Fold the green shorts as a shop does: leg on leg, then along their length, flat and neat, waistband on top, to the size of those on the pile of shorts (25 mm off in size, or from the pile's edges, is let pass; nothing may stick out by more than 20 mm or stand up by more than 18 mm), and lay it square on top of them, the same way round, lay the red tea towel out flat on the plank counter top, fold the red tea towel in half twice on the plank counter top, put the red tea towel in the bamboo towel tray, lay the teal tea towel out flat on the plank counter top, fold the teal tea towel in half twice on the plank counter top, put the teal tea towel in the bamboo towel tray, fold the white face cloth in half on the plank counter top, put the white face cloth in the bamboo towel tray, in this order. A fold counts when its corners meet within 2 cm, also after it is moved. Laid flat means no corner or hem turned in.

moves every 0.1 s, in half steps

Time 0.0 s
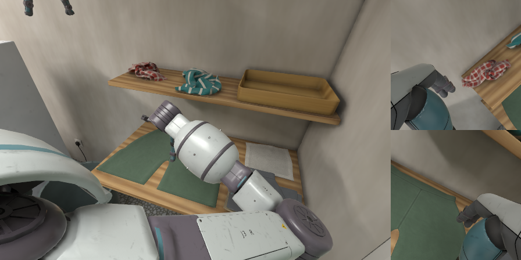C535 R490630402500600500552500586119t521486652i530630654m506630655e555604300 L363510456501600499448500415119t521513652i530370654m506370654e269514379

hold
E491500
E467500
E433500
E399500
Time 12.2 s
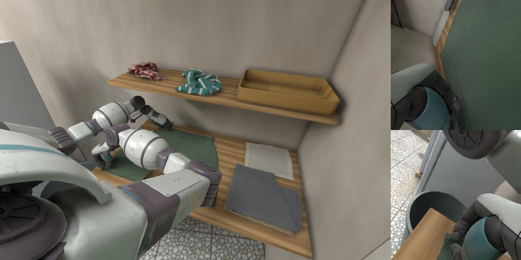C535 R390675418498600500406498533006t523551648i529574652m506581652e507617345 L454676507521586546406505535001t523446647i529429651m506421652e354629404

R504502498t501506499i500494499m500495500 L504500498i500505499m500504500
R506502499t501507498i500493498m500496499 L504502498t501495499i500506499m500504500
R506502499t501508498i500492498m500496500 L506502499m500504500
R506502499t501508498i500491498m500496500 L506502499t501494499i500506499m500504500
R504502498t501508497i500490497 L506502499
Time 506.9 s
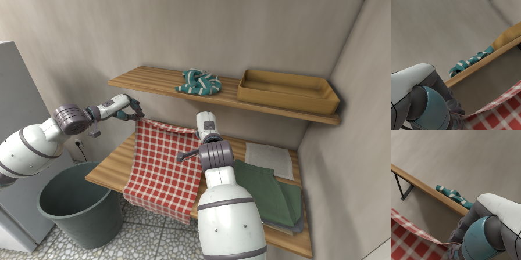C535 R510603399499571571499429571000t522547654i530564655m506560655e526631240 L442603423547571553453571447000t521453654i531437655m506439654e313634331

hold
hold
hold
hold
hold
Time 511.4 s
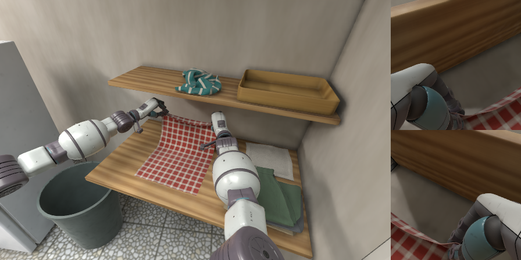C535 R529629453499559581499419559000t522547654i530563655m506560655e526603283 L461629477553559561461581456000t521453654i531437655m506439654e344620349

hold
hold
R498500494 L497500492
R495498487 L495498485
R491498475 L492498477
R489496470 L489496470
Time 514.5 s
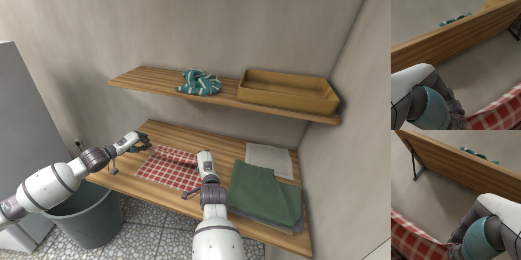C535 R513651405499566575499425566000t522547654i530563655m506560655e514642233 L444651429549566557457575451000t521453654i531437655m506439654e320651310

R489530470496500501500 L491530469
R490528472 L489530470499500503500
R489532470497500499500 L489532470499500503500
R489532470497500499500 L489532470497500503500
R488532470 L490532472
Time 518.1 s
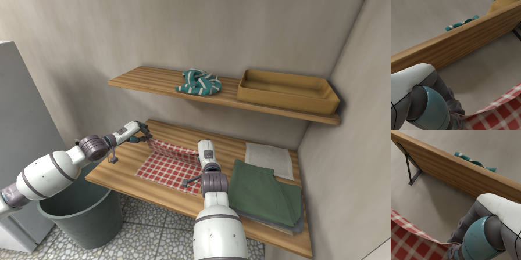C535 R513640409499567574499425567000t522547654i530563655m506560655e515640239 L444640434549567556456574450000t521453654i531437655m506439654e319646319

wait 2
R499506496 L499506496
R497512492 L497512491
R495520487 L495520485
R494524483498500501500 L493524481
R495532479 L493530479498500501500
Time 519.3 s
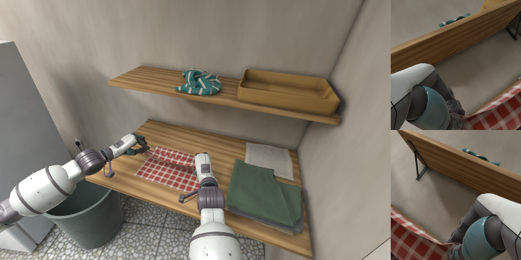C535 R510653400499568573499427568000t522547654i530563655m506560655e513644230 L441653424548568555455573449000t521453654i531437655m506439654e316652308

R491536474 L491536474
R491536474498500501500 L490536472
R490534472 L490534472498500501500
R490534472 L490534472
R491532474 L491532475
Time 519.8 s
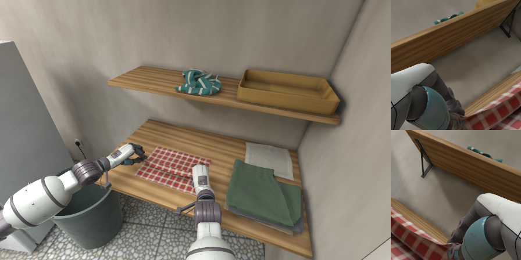C535 R507662393499569573499427569000t522547654i530563655m506560655e510647223 L438662417548569554455572448000t521453654i531437655m506439654e314656299

R492528477498500501500 L494528477
R494522483 L496520482
R495516487 L495516487499500503500
L498510494
hold
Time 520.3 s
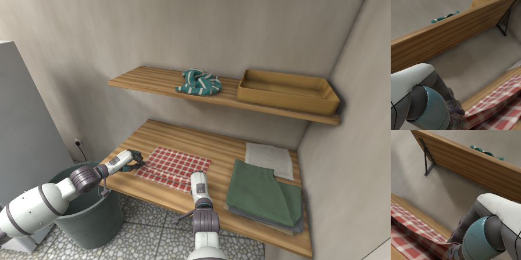C535 R506667389499569572499428569000t522547654i530563655m506560655e509648218 L437667413547570554454572448000t521453654i531437655m506439654e314657295

hold
hold
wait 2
R499504496 L499502498
R496506495502500499500 L498508494501500497500
R495510491 L497512491
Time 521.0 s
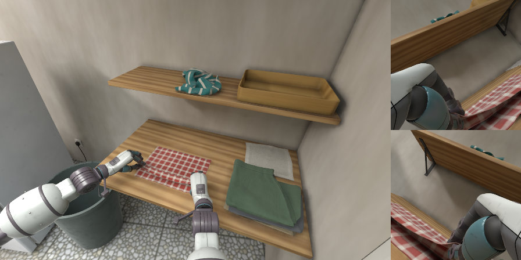C535 R506667388499569572499428569000t522547654i530563655m506560655e509648218 L437667413547569554454572448000t521453654i531437655m506439654e314658294

R493512487504500501500 L497516486503500497500
R494514483 L496516482
R493518481504500501500 L493520481503500497500
R493516481506500500500 L493518481507500495500
R493518481508500499500m500496497 L493520481507500495500t502482494
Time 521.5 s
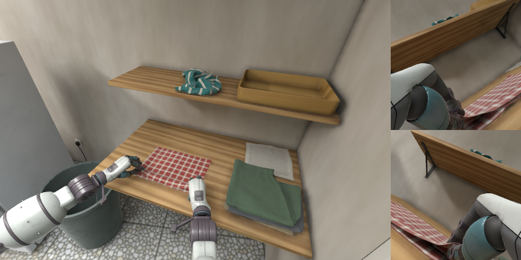C535 R504670385499567575499425567000t522547654i530563655m506560655e507649214 L436671409549567556456574450000t521453654i531437655m506439654e314660287

Rt500513496i499492497m500499498 Lt501487496i499508497m500500499
R500500500t500508498i500497498m500502499 L500500500t501491498i499503499m500499500
R500494506t500501499i500504499m500508500 L504494505t500499499i499493501m500493500
R498496507t500503499i500501499m500504500 L504496505t501495499i500495501m500497501
R499494504t500499500i500503499m500506501 L503494503t502498499i500495499m500495501
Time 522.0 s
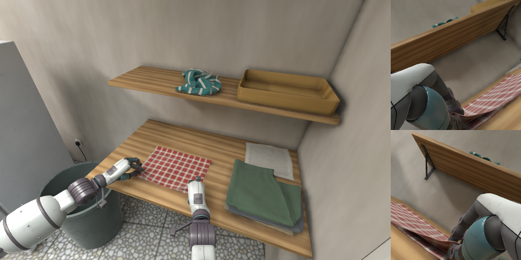C535 R504672384499564576499424564000t521549653i530567655m505566654e507649213 L436673407550565558457576452000t520453654i530435656m506435654e315661285

R499492504t500498500i500502499m500503500 L503492503t502496498i500493500m500499500
R499494503t500494500i500506499m500505500 L503492501t502500499i500490499m500497500
R499494503t500498500i500502500m500501500 L503494501t501500499i500497497m500500499
R501494502t500496500i500503501m500504500 L503496501t500505500i500500499m500497500
L502496499m500497500
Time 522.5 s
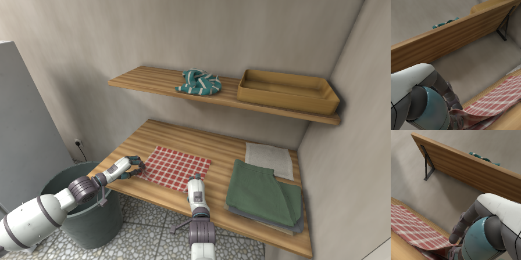C535 R503670385499564576499424564006t521545653i530572654m505571654e506649213 L437671408550565558457576452001t522451653i530427653m506432654e316661285

R497496497t500494500i500505500m500506500 L498496494t499507501i500497501m500493500
R494498489t500499500i500501500m500501500 L496498489t500504501i500499501m500496500
R492498477t500496500i500504500m500503500 L493498479t500506500i500496500m500495500
R490498472t500494500i500506500m500506500 L490498472t500507500i500494500m500493500
R489498470498500501500t500491500i500509500m500509500 L489496468t500510500i500490500m500491500
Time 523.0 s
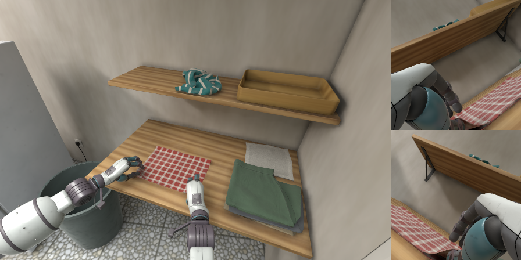C535 R502669381499565576499424565019t521538653i530578654m505578654e505650210 L435670404550565558457576452017t521461653i530423654m506423654e314661282

R488494472t500492500i500508500m500508500 L491496469496500501500t500509500i500491500m500492500
R491492474496500499500 L493492475495500504500m500495500
R492490477494500500500 L495492479496500506500
R493488481492500501500 L495488480495500504500e478494503
R495482485492500501500 L496482482493500505500e478492510
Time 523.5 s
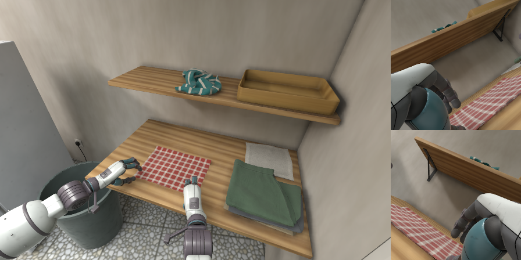C535 R500667374499568573499427568034t521531653i530586655m505585654e503651204 L433668397548568555455573449034t521469653i530415654m506415654e310661279

R493478487491500499500 L495478487493500505500
R495478491 L497476491495500504500
R497482492496500499500 L499482492497500503500
R499486496496500501500 L501486496
Re490506501 L499494498499500503500
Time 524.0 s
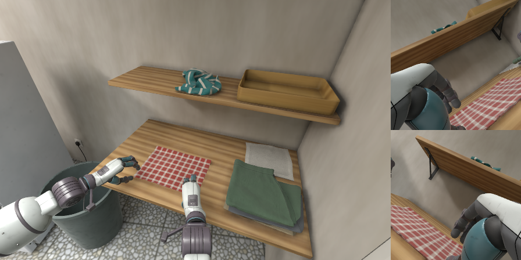C535 R499663372499571570499430571034t521531653i530586655m505586654e502651202 L433664395546571553453570446035t521470653i530414654m506415654e307660281

L500498500
hold
hold
R501500508497502499500 L510498518498502501500
R500498517496504499500 L522498539497504503500
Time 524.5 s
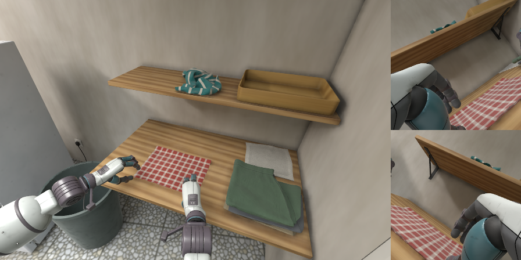C535 R499662372499572569499431572034t521531653i530586655m505586654e500652203 L433663396546572552452569446035t521470653i530415654m506415654e307659283

R498498530492508501500 L533498565496506506500
R499502539488510502500 L542502578493508509500
R498498543488512502500 L549498591491510510500
R498498543486512503500 L553498596489512510500
R496498544486512503500 L552498594489512512500
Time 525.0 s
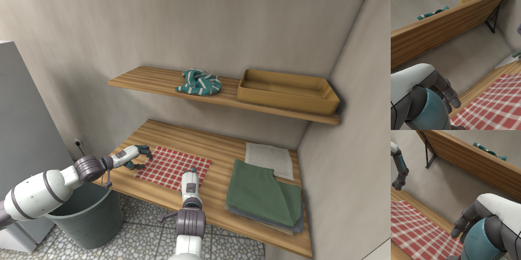C535 R498662381503579562507438578035t521531653i530586655m505586654e487659216 L445663415543579544443562446035t521470653i530414654m506415654e312648312

R497498541486514503500 L548498589489512512500
R499500539485514501500 L543500580491512512500
R497500535484514502500 L540500573491512510500
R499500532484512503500 L538500565489512510500
R499502528486512503500e486498551 L536498561489510510500
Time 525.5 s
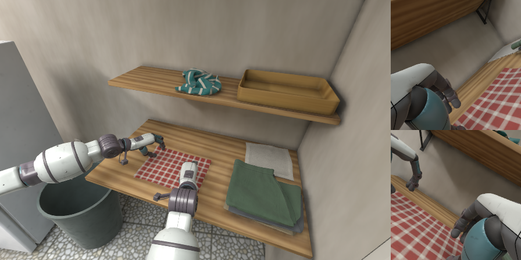C535 R498663391507586550518450585035t521531653i530586655m505586654e475663233 L456664435539586533432551448035t521470653i530414654m506415654e321627341

R500504525485514501500e504492543 L531500553489510512500
R499504522485514501500e502492542 L528504545489512512500
R498502520486514503500e504490541 L520502540489512512500
R497506516484512503500e513488536 L516504533489512512500
R498506513485512501500e510488535 L512506523491512512500e541448532
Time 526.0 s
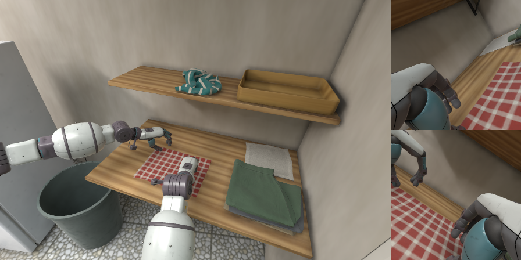C535 R498665396510592537529462588035t521531653i530586655m505586654e476660244 L462665447532592521422538451035t521470653i530414654m506415654e332608357

R501508508485512501500e512488530 L512504515491510510500e540460522
R499518504488510502500e517490517 L507514508493508509500e531482510
R501520502e519492506 L505522502e524498502
R500528500498502501500e509498497 L500532500499502503500
R502526499 L498528501
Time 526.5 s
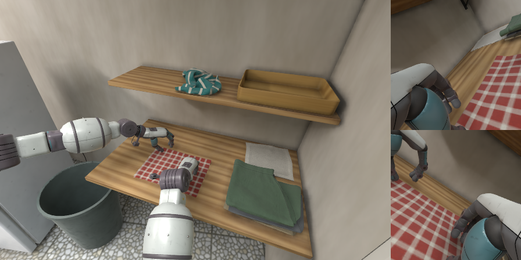C535 R498669397512595529536469588035t521531653i530586655m505586654e480658248 L463669449527595515417531454035t521470653i530414654m506415654e340603359

R500518500 L500520500
hold
hold
hold
hold
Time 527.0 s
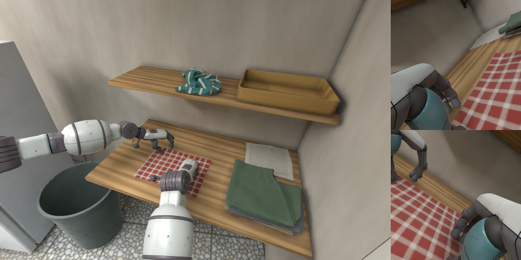C535 R498672397512595529536469588035t521531653i530586655m505586654e479658247 L463672449527595515417531454035t521470653i530414654m506415654e341604359

R500502500 L500502500
L500504500
R500504500
R498504501 L500504500
R498506501 L500504500
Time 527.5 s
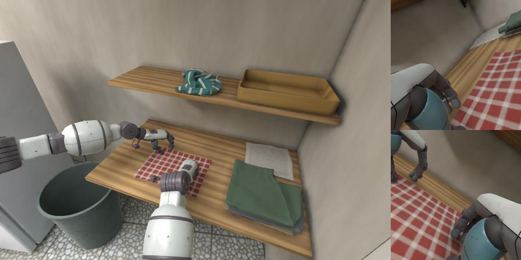C535 R498672397512595529536469588035t521531653i530586655m505586654e479658247 L463673449527595515417531454035t521470653i530414654m506415654e341605358

R500504500 L500506500
R500504500 L498504501
R500504500t501500500 L500504500
R500504500
Rt501499500
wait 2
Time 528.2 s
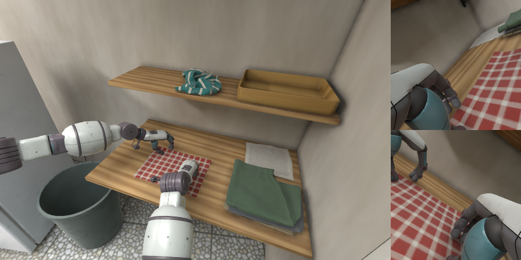C535 R498673397512595529536469588034t521531653i530586655m505586654e479659247 L463674448527595515417531454034t521469653i530414654m506415654e342605358

R504504505500498500500t501498501 L496502499500498500500
R509504507500496500500 L490502495500496500500
R514504510500492500500 L484502491500492500500
R515506514500490500500 L483502487500490500500t500501501
R517506517500488500500 L480502484500488500500
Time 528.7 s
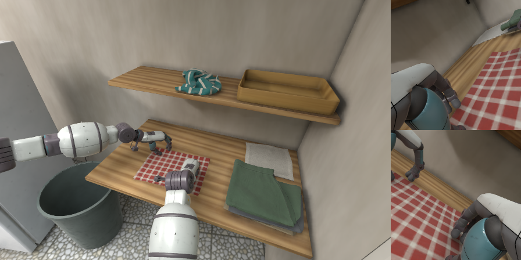C535 R500673399510595529531469590034t522531653i530586655m505586654e483657248 L460674446526595517419531449033t521468653i530414654m506415654e336605358

R520506521500486500500t499498500 L477502483500488500500t501502501
R518506521500486500500 L478502480499488498500e460514489
R514506523500486500500 L478502480499486498500
R510506522502486499500t498498500 L478502478500486500500t500504500
R510506522503488501500 L478504478498488501500
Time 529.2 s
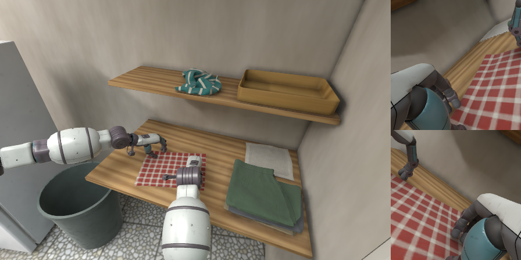C535 R503673404507595530519470593035t521530653i530586655m505586654e491652251 L454674441524595520426531440034t522469653i530414654m506415654e327610354

R510506522503488501500 L479502478500488500500
R510506522500488500500t499499501 L479502478500488500500
R507506521500486500500 L481504475500488500500
R507506521502486499500t500499501 L481502477500488500500
R507506519503488501500 L483502476500488500500
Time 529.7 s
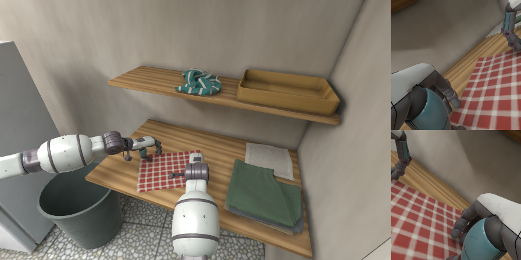C535 R505672409504595530509469595035t521531654i530586655m505586654e498647255 L448674435522595522433531432035t522470653i530414654m506415654e320618348

R505508520501488502500 L483502476501488502500
R501508521500488500500 L484502474501488502500
R498508520500488500500 L484502474500488500500
R498508518502490499500t501499500 L485504476500490500500t500501500e483516483
R497506516502492499500 L486504479500492500500t500500501
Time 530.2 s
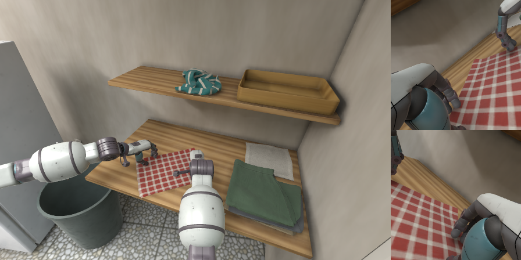C535 R505672414501595530500470595035t521531654i530586655m505586654e502643260 L444674428520595524440531426035t522470653i530414654m506415654e315624342

R496506514503492501500 L492502484500494500500
R498508511501494502500t501499500 L496502489500496500500
R498508505 L498502494t500502500
hold
Rt501499500
Lt499503500
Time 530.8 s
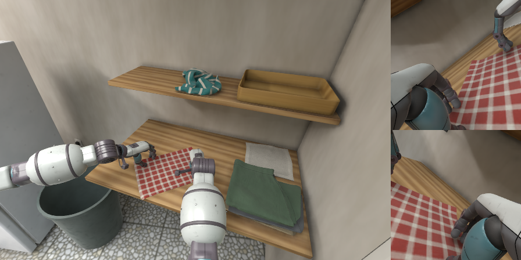C535 R505673415499595531497469595034t521531653i530586655m505586654e503641262 L443674426519595525442531425034t522469653i530414654m506415654e314626340

R499506503 L501502502498498501500
R498506507500498500500 L499502498
R498506511500496500500 L495502493500496500500
R496506518502494499500 L493502487500494500500t500502500
R493504524503492501500 L492502482500492500500
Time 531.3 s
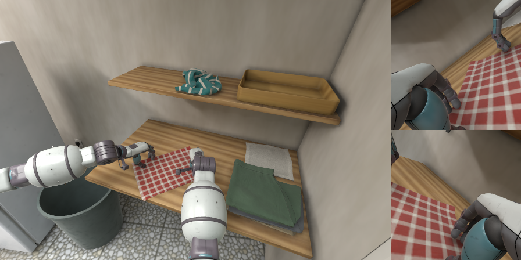C535 R504672418499595531494469595035t521531653i530586655m505586654e504640264 L442674424518595525445531422035t521470653i530414654m506415654e313627339

R491504529501490502500 L490504478500490500500
R490504531500488500500 L490502476500490500500
R486504532500488500500 L490502476500490500500
R485504531500490500500 L490502476500488500500t501501500
R485504529501490502500 L491502475501488502500
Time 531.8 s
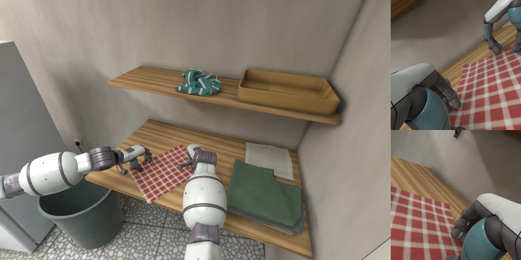C535 R501672426495595530485470594035t522530653i530586655m505586654e504636272 L439674418516595526453531417035t521470653i530414654m506415654e312632333

R484504527503488501500 L493502475501488502500
R482504527502488499500 L493502475500488500500
R480504528500488500500 L493504473500488500500t500500501e498514484
R476504528500488500500 L493502473500488500500
R476504523500488500500 L493502473500488500500
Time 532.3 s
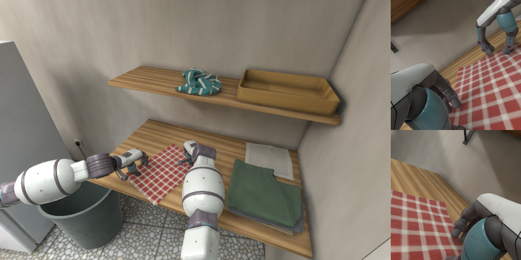C535 R496672432493595529475470592035t521530653i530586655m505586654e502631280 L437674411513595528462531413034t522469654i530414654m506415654e311636328

R473504520501488502500 L495504472500488500500
R472504516501488502500 L496502472501488502500t500501500
R467504516502488499500 L498502471501488502500t500502500
R467504514502488499500 L498502471500488500500
R465504514501486502500 L498502471500488500500
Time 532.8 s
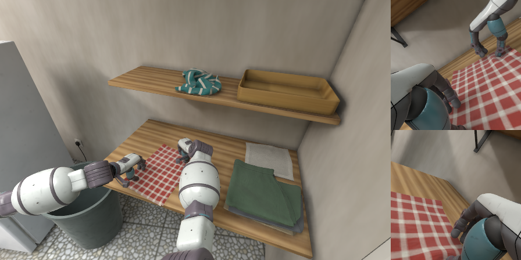C535 R488673436489595529465469589035t521530653i530586655m505586654e499629286 L436674403510595530472531409034t521469653i530414654m506415654e313641323

R467504514501488502500 L498502469500488500500
R474504511500490500500t501499501 L498502469500490500500t500502500e506512487
R479504505500490500500 L496502470501492502500
R481504494 L493502473501494502500t500503500
R484504484 L494502477
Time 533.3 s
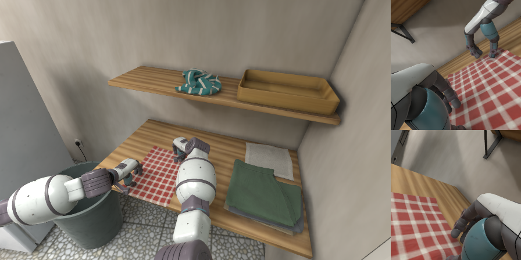C535 R482672437487595528458469585034t521531654i530586655m505586654e496627290 L434674395507595530478531408034t522469653i530414654m506415654e314645319

R490504482 L492502484t499503500
R493504486 L493502487
Rt502497500
R499504496
hold
Rt501497500 L500502500
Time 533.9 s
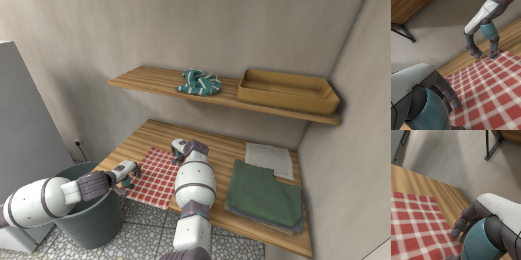C535 R481673435487595528458469585034t522531653i530586655m505586654e497629286 L433674393507595530478531408035t521470653i530414654m506415654e312645317

Rt501496500
Lt500501501
R499502498500498500500t501496501
R501502497500496500500 L499502498500498500500
R502504495500492500500 L497502497500496500500
R502504493501490502500 L497504497500494500500
R501504491501488502500 L498502494500494500500
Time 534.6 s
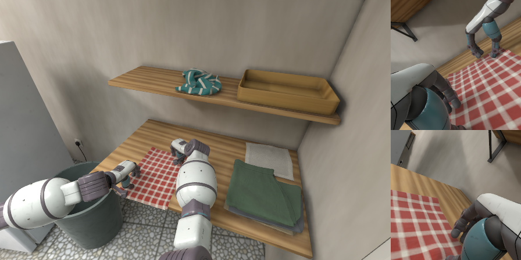C535 R480673434486595528455469584034t522531653i530586655m505586654e498629287 L432674393507595530480531407034t521469653i530414654m506415654e313646316

R503504490498486501500 L498502494500494500500t500503500
R503504490498486501500 L498502494500494500500
R502504489500486500500 L496502495500494500500t500504500
R500504489500486500500t500496501 L496502495500494500500
R501504491500488500500 L496502495500494500500
